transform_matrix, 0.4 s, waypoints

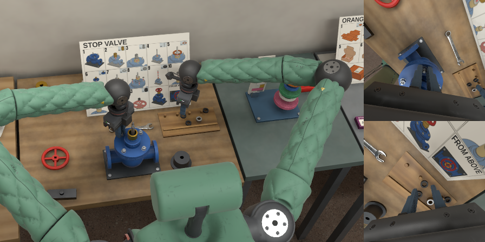R 736 -229 840, 0 1 -100, 80 -60 0, 33. L 618 55 925, -6 -5 -100, 62 -79 0, 12. Base. Camera -459 309 2437, 56 -25 -79, -29 -95 10
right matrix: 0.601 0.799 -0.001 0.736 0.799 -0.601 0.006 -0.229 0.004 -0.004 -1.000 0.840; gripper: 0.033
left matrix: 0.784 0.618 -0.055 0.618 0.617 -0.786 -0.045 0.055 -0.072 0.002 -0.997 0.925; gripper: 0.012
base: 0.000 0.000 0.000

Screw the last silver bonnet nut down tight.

left matrix: 0.804 0.592 -0.056 0.618 0.590 -0.806 -0.042 0.055 -0.070 0.001 -0.998 0.926; gripper: 0.022
